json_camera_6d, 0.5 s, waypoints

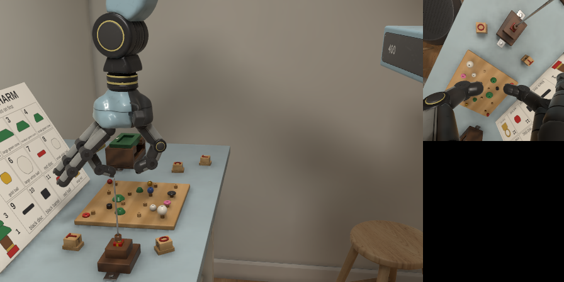R -179 66 881, -3 96 29, -90 10 -42, 38, tips 0 -31 158, 30 125 157, 0 29 160, -30 124 157. Base. Camera 1261, 0 -95 -31
{"arm": {"position": [-0.179, 0.066, 0.881], "rotation": [0.435, 0.276, -0.857, -0.900, 0.099, -0.425], "gripper": 0.038, "thumb": [0.000, -0.031, 0.158], "index": [0.030, 0.125, 0.157], "middle": [0.000, 0.029, 0.160], "ring": [-0.030, 0.124, 0.157]}, "base": [0.000, 0.000, 0.000]}

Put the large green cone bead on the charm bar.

{"arm": {"position": [-0.201, 0.078, 0.939], "rotation": [0.872, 0.152, -0.465, -0.489, 0.227, -0.842], "gripper": 0.037, "thumb": [0.000, -0.031, 0.158], "index": [0.030, 0.125, 0.157], "middle": [0.000, 0.029, 0.160], "ring": [-0.030, 0.125, 0.158]}, "base": [0.000, 0.000, 0.000]}
